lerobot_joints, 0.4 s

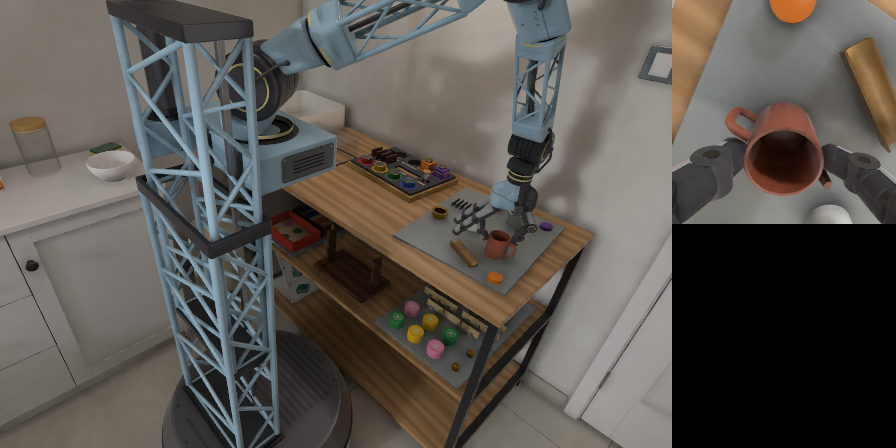R joints 55 57 26 104 -47 30 -117, 594 -362 853, 1 1 -100, -50 87 0, 53, tips 0 -40 175, 30 119 161, 0 37 178, -30 119 162. Torso joints 634. Base. Camera -413 -721 1499, 59 59 -55, 73 -68 5
{"j1.pos": 54.6, "j2.pos": 57.2, "j3.pos": 26.4, "j4.pos": 104.0, "j5.pos": -46.9, "j6.pos": 30.0, "j7.pos": -117.0, "grip.pos": 35, "thumb_x.pos": 0.0, "thumb_y.pos": -39.5, "thumb_z.pos": 175.5, "index_x.pos": 30.3, "index_y.pos": 119.2, "index_z.pos": 161.5, "middle_x.pos": 0.0, "middle_y.pos": 36.7, "middle_z.pos": 177.6, "ring_x.pos": -30.3, "ring_y.pos": 119.2, "ring_z.pos": 161.9, "t1.pos": 633.9, "forward.pos": 0.0, "left.pos": 0.0, "turn_left.pos": 0.0}

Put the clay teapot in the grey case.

{"j1.pos": 54.9, "j2.pos": 49.9, "j3.pos": 29.4, "j4.pos": 106.5, "j5.pos": -41.0, "j6.pos": 34.1, "j7.pos": -112.7, "grip.pos": 25, "thumb_x.pos": 0.0, "thumb_y.pos": -19.6, "thumb_z.pos": 170.6, "index_x.pos": 30.3, "index_y.pos": 106.4, "index_z.pos": 170.0, "middle_x.pos": 0.0, "middle_y.pos": 6.9, "middle_z.pos": 168.7, "ring_x.pos": -30.3, "ring_y.pos": 106.1, "ring_z.pos": 170.7, "t1.pos": 634.0, "forward.pos": 0.0, "left.pos": 0.0, "turn_left.pos": 0.0}
